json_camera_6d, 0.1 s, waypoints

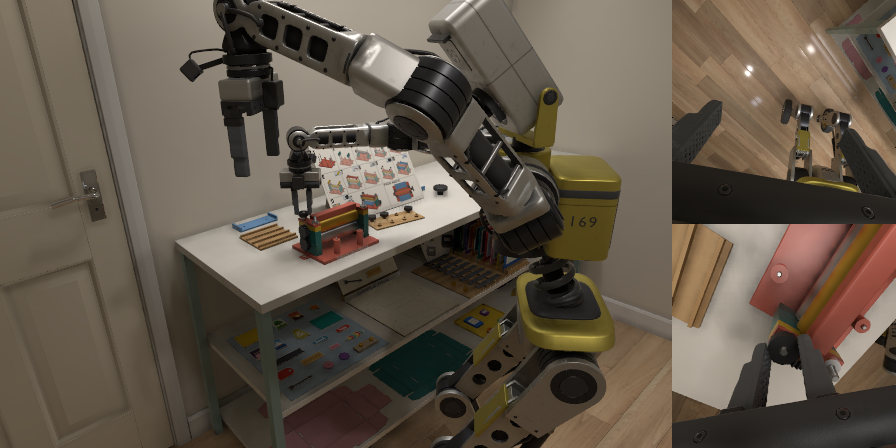R -95 -40 1392, 4 92 38, 99 0 -12, 27. L -119 -102 739, 5 92 38, 25 -38 89, 110. Base. Camera 622, -5 -92 -38
{"right": {"position": [-0.095, -0.040, 1.392], "rotation": [0.115, -0.385, 0.916, 0.992, 0.004, -0.122], "gripper": 0.027}, "left": {"position": [-0.119, -0.102, 0.739], "rotation": [-0.968, -0.053, 0.244, 0.245, -0.379, 0.893], "gripper": 0.110}, "base": [0.000, 0.000, 0.000]}

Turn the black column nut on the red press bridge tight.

{"right": {"position": [-0.096, -0.041, 1.393], "rotation": [0.121, -0.385, 0.915, 0.992, 0.007, -0.128], "gripper": 0.017}, "left": {"position": [-0.119, -0.102, 0.739], "rotation": [-0.968, -0.053, 0.244, 0.245, -0.379, 0.893], "gripper": 0.110}, "base": [0.000, 0.000, 0.000]}
